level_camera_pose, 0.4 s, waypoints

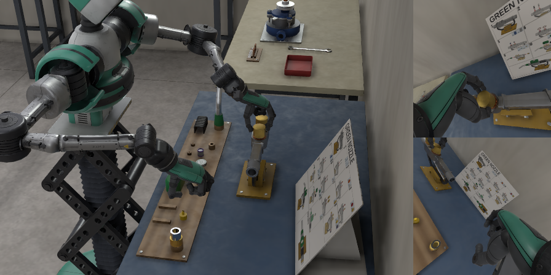R -69 925 1200, 0 100 0, 97 0 23, 27, tips 16 17 107, 16 76 107, 6 44 74, -10 40 66, -21 39 60. L 141 982 1637, 4 100 -2, -98 4 -22, 40, tips 15 -19 124, 23 -74 126, 7 -73 126, -10 -40 66, -22 -39 60. Base. Camera 1969, -2 53 85, 100 3 0
R483731550500600500597500523027t500500500i500500500m500500500r500500500l500500500 L535745659504600498402504478040t500500500i500500500m500500500r500500500l500500500 B500500500

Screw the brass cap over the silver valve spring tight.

R483731550500600499597500523027t499500500 L536746659503600496404504529021t501489498i500508499m499507498l500500499
